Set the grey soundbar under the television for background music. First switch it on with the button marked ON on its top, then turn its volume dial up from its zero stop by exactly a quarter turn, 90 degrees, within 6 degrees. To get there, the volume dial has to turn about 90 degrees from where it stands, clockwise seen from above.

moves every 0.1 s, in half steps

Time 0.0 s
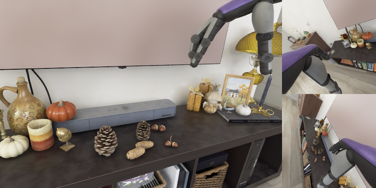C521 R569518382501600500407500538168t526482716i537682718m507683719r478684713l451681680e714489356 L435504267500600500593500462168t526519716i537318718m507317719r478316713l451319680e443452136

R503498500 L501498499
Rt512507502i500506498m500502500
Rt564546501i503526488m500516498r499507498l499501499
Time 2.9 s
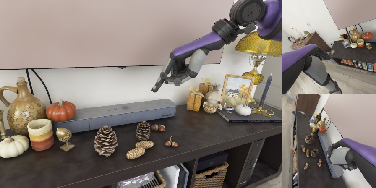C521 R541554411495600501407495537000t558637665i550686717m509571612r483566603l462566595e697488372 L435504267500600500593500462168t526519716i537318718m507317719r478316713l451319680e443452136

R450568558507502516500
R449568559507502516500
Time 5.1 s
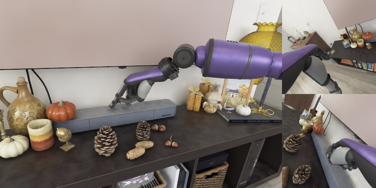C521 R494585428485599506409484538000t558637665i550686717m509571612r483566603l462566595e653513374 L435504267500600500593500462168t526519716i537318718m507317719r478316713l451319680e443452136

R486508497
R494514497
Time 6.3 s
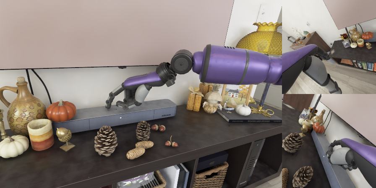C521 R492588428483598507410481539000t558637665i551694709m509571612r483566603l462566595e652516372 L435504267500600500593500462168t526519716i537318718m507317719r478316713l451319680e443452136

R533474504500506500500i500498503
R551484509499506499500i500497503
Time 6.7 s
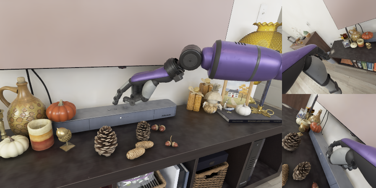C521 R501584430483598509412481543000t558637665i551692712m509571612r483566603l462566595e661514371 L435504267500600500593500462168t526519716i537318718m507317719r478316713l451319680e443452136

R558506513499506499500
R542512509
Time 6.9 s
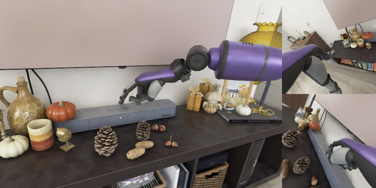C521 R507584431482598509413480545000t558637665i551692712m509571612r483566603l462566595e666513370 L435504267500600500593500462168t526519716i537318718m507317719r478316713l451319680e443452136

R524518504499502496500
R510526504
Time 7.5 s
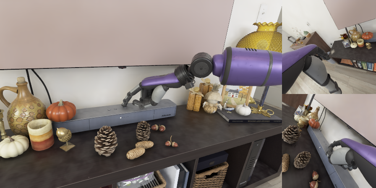C521 R510590432479597510414477545000t558637665i551695711m509571612r483566603l462566595e669514368 L435504267500600500593500462168t526519716i537318718m507317719r478316713l451319680e443452136

R496532473496526490500
R490528465494536486500i498496502
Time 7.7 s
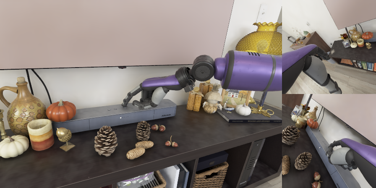C521 R509591430478597511418475552000t558637665i551695711m509571612r483566603l462566595e669521361 L435504267500600500593500462168t526519716i537318718m507317719r478316713l451319680e443452136

R484526465496538484500
R480524466494538483500i498494503
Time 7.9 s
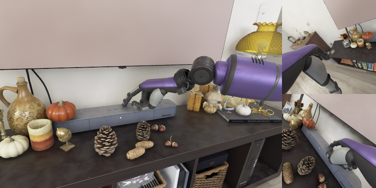C521 R508591427479597514426475563000t558637665i552696711m509571612r483566603l462566595e664530352 L435504267500600500593500462168t526519716i537318718m507317719r478316713l451319680e443452136

R477524466494538483500i498493503
R476524467493538484500i497493503
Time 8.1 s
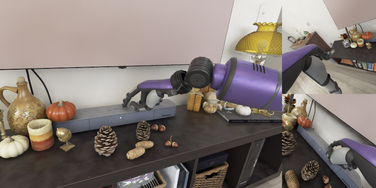C521 R506591424480597516436475572000t558637665i551695711m509571612r483566603l462566595e658538343 L435504267500600500593500462168t526519716i537318718m507317719r478316713l451319680e443452136

R475526469492538483500i497493503
R473526473492538483500i497492503
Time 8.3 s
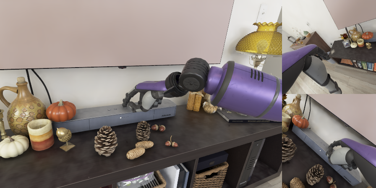C521 R503591421482597518446475581000t558637665i551695711m509571612r483566603l462566595e650544335 L435504267500600500593500462168t526519716i537318718m507317719r478316713l451319680e443452136

R472526475490538484500
R472526477489538486500i498492503
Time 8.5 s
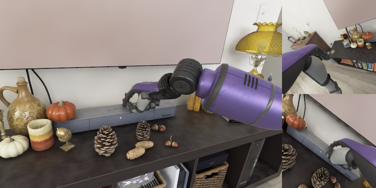C521 R500591418485597521458475587000t558637665i550694712m509571612r483566603l462566595e640548328 L435504267500600500593500462168t526519716i537318718m507317719r478316713l451319680e443452136

R470526479487538484500
R470526482487538484500i498491504
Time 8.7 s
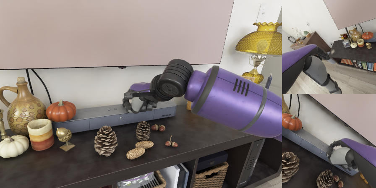C521 R497590416488597523471475592000t558637665i550694712m509571612r483566603l462566595e630550323 L435504267500600500593500462168t526519716i537318718m507317719r478316713l451319680e443452136

R467526484486538486500
R466526486484536487500i499491504e363484496
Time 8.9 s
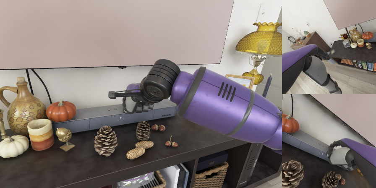C521 R494590415491597524484474595000t558637665i550693712m509571612r483566603l462566595e620551318 L435504267500600500593500462168t526519716i537318718m507317719r478316713l451319680e443452136

R467528487483536489500e373472520
R467528493482536490500i500490503e377462532
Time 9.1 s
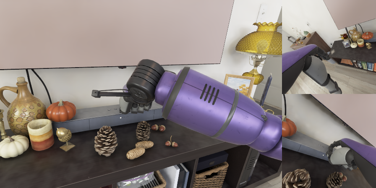C521 R490591413494597525497474597000t558637665i549694712m509571612r483566603l462566595e610550318 L435504267500600500593500462168t526519716i537318718m507317719r478316713l451319680e443452136

R467526496480536491500e377454538
R467526499480536491500i500489504e375448539
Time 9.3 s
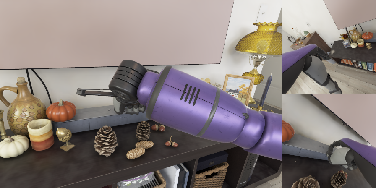C521 R486591413497596526511474596000t558637665i549694711m509571612r483566603l462566595e601547320 L435504267500600500593500462168t526519716i537318718m507317719r478316713l451319680e443452136

R466524500479536493500i501489504e375442539
R467522504477534494500i500488505e373438528
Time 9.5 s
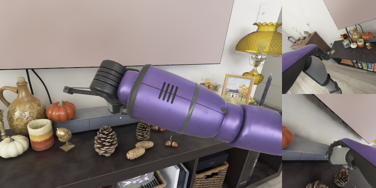C521 R482591413501596527525474593000t558637665i549695711m509571612r483566603l462566595e591542323 L435504267500600500593500462168t526519716i537318718m507317719r478316713l451319680e443452136

R469522508477534497500i501487505e371434513
R473524507477528497500i501487505
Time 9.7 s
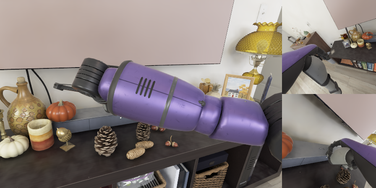C521 R478590414505596526538474589000t558637665i549693712m509571612r483566603l462566595e579537324 L435504267500600500593500462168t526519716i537318718m507317719r478316713l451319680e443452136

R482526504479520499500i501488504
R490524501479510501500
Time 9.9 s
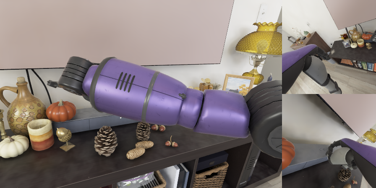C521 R476591414508596525546474585000t558637665i550694712m509571612r483566603l462566595e570532324 L435504267500600500593500462168t526519716i537318718m507317719r478316713l451319680e443452136

R499524501i501487504
hold
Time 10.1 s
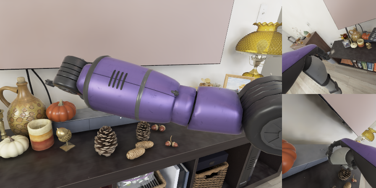C521 R475591414509597524548474584000t558637665i550694712m509571612r483566603l462566595e568531324 L435504267500600500593500462168t526519716i537318718m507317719r478316713l451319680e443452136

R506524500480496503500i501486505
Ri501485505
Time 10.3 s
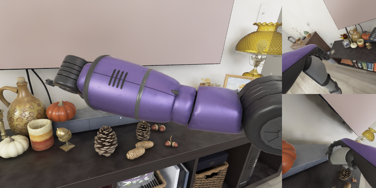C521 R475590414509597524548475584000t558637665i550694712m509571612r483566603l462566595e568531324 L435504267500600500593500462168t526519716i537318718m507317719r478316713l451319680e443452136

hold
R506504500
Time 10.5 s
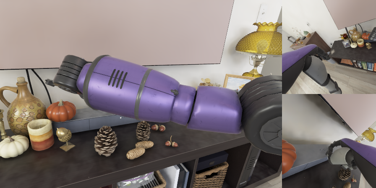C521 R475590414509597524548475584000t558637665i550694712m509571612r483566603l462566595e568531324 L435504267500600500593500462168t526519716i537318718m507317719r478316713l451319680e443452136

R504468501i502484505
R520450492483492503500i501485505
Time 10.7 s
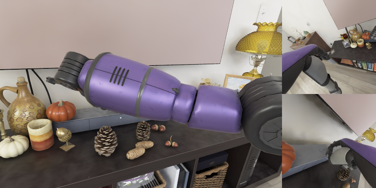C521 R476588414509597521547477585000t558637665i551686714m509571612r483566603l462566595e568531324 L435504267500600500593500462168t526519716i537318718m507317719r478316713l451319680e443452136

R542448472487482501500
R559460463493478501500i499509498
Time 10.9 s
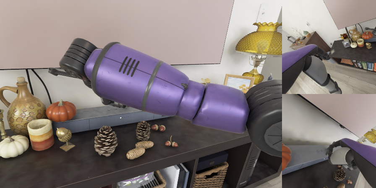C521 R479582411507598518542481589000t558637665i551678717m509571612r483566603l462566595e575534325 L435504267500600500593500462168t526519716i537318718m507317719r478316713l451319680e443452136

R555468468496480501500i499513496e566532504
R548468475497484497500e549520510
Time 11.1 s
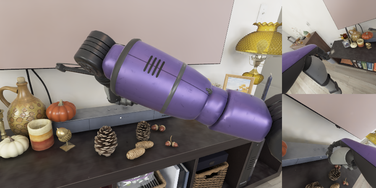C521 R485578407504598518535482592000t558637665i551687715m509571612r483566603l462566595e585540324 L435504267500600500593500462168t526519716i537318718m507317719r478316713l451319680e443452136

R545466477497486497500i500505498e538512510
R547464479497486497500i500502499
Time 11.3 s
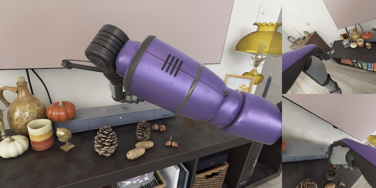C521 R490574405503598518529482594000t558637665i551691713m509571612r483566603l462566595e592542325 L435504267500600500593500462168t526519716i537318718m507317719r478316713l451319680e443452136

R545462480497486497500
R544462482499484496500e527510496
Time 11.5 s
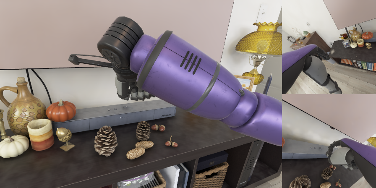C521 R494570402502598518523482596000t558637665i551692712m509571612r483566603l462566595e598544326 L435504267500600500593500462168t526519716i537318718m507317719r478316713l451319680e443452136

R544460482499484496500e520514477
R545458480497486497500e520514480
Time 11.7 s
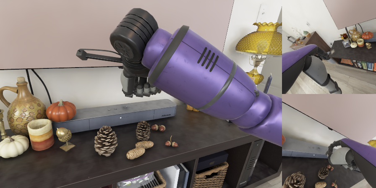C521 R499566400501598518516482597000t558637665i551692712m509571612r483566603l462566595e603546324 L435504267500600500593500462168t526519716i537318718m507317719r478316713l451319680e443452136

R547454482500484497500e520514475
R540464486500488497500e507512470
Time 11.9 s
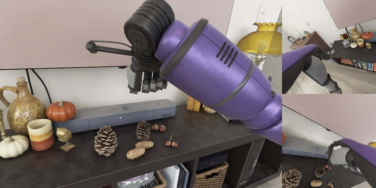C521 R503561398500598518510482598000t558637665i551692712m509571612r483566603l462566595e607548321 L435504267500600500593500462168t526519716i537318718m507317719r478316713l451319680e443452136

R520482492e492504480
Re482498496
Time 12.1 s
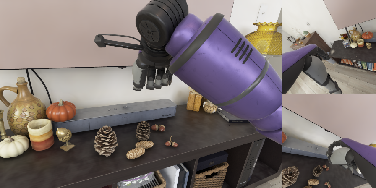C521 R506558397499598517507483598000t558637665i551692712m509571612r483566603l462566595e609549319 L435504267500600500593500462168t526519716i537318718m507317719r478316713l451319680e443452136

hold
hold
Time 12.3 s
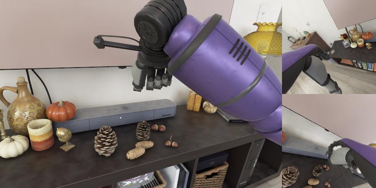C521 R506559397500598518508482598000t558637665i551692712m509571612r483566603l462566595e608549319 L435504267500600500593500462168t526519716i537318718m507317719r478316713l451319680e443452136

R501496499501500499500
R501500501
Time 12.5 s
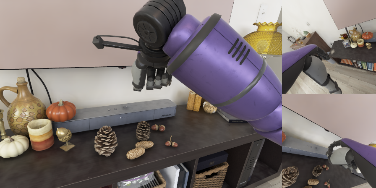C521 R506559397501598518508482598000t558637665i551692712m509571612r483566603l462566595e608549319 L435504267500600500593500462168t526519716i537318718m507317719r478316713l451319680e443452136

R494512508500496500500
R487526518500492500500
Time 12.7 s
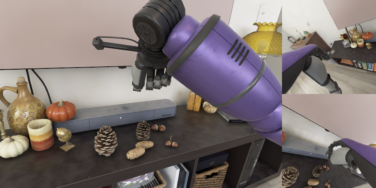C521 R505560398501598518507482598000t558637665i551692712m509571612r483566603l462566595e608549319 L435504267500600500593500462168t526519716i537318718m507317719r478316713l451319680e443452136

R479540532500488500500
R472550540500484500500
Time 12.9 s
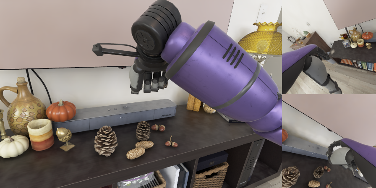C521 R503564401501598518502482598000t558637665i551692712m509571612r483566603l462566595e609549320 L435504267500600500593500462168t526519716i537318718m507317719r478316713l451319680e443452136

R467554544500482503500
R469554545501482504500
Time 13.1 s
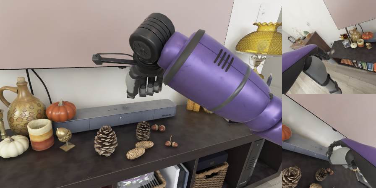C521 R499570406501599517496483599000t558637665i551692712m509571612r483566603l462566595e609548323 L435504267500600500593500462168t526519716i537318718m507317719r478316713l451319680e443452136

R472556542501482504500
R474556537501484504500e510494521
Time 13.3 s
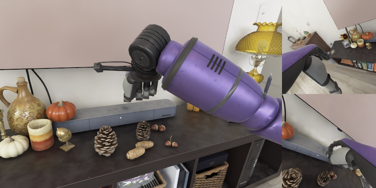C521 R495577411501599516489484598000t558637665i551692712m509571612r483566603l462566595e610547325 L435504267500600500593500462168t526519716i537318718m507317719r478316713l451319680e443452136

R484548524e511498511
R497538508
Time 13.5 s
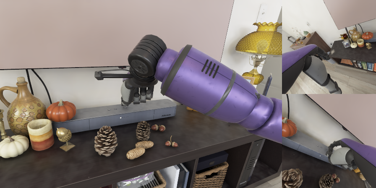C521 R493584414500599516486485598000t558637665i551692712m509571612r483566603l462566595e612547327 L435504267500600500593500462168t526519716i537318718m507317719r478316713l451319680e443452136

R501528499
R501522499504498504500
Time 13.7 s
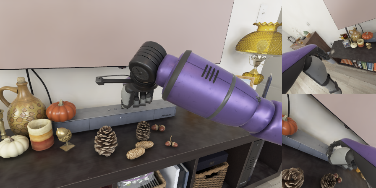C521 R493586414499599516486484598000t558637665i551692712m509571612r483566603l462566595e612547326 L435504267500600500593500462168t526519716i537318718m507317719r478316713l451319680e443452136

R501528499
R503534497
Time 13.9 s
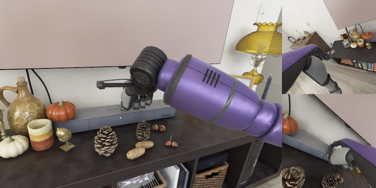C521 R493588414498598519485481597000t558637665i550694712m509571612r483566603l462566595e615548325 L435504267500600500593500462168t526519716i537318718m507317719r478316713l451319680e443452136

R507538496
R504538499496502499500
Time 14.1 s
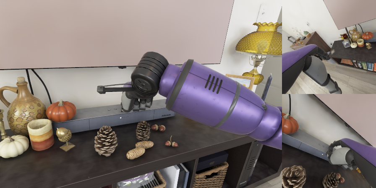C521 R493589414496598521486478597000t558637665i550695711m509571612r483566603l462566595e616548324 L435504267500600500593500462168t526519716i537318718m507317719r478316713l451319680e443452136

R494534497492510497500i501496502
R487528496487520496500i501495502
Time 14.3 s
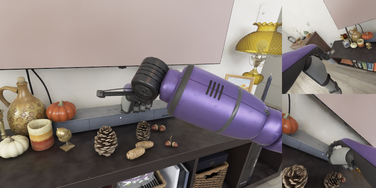C521 R492590414495597524489476596000t558637665i550696711m509571612r483566603l462566595e615549322 L435504267500600500593500462168t526519716i537318718m507317719r478316713l451319680e443452136

R486526497484520493500i501494503
R487524499483514491500i500493503
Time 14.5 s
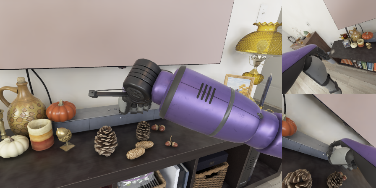C521 R490591413496597525497475597000t558637665i551696711m509571612r483566603l462566595e610549320 L435504267500600500593500462168t526519716i537318718m507317719r478316713l451319680e443452136

R496522501483508491500i500492503
Ri500491503
